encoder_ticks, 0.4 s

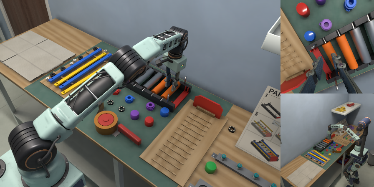R joints 17 63 30 48 -27 73 17, 705 -65 115, 2 0 -100, 20 98 0, 29. Torso joints 370. Base. Camera -99 -469 924, 57 42 -70, 61 -79 2
2243,2765,2386,2596,1736,2877,2243,29,370,0,0,2048

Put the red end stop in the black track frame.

2264,2732,2386,2592,1747,2884,2412,29,371,0,0,2048
